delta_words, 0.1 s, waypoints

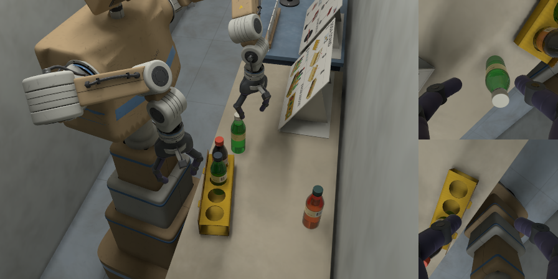R -116 822 679, 1 100 1, -95 1 -30, 58, tips 0 -38 146, 0 37 147. L 98 910 1009, -1 100 1, -89 0 -45, 58, tips 0 37 146, 0 -37 147. Base. Camera 1916, -3 72 70, 100 5 0

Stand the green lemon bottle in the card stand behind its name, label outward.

R left 2 up 1 near 4 tipleft 1 open 1t500500500i500502500 L left 3 down 17 near 37 tipnear 1 close 1t500500500i500499500 B500500500
